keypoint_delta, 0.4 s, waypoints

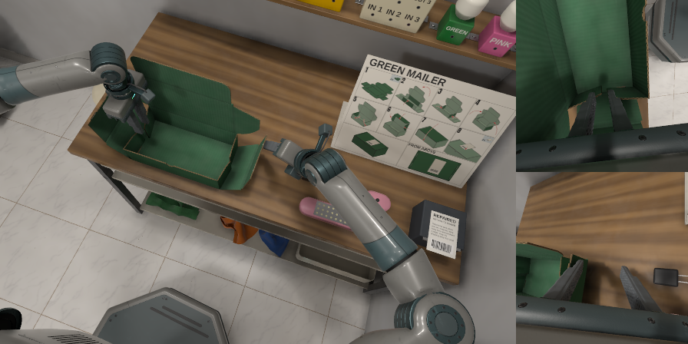R 100 839 437, -29 78 55, 82 50 -28, 74. L -299 853 525, 1 100 1, -33 2 -95, 25. Base. Camera 1659, 4 91 41, 100 -5 0

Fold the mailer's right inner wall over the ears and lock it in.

R463485513501501500501501499 L498513500497498492500500500 B500500500
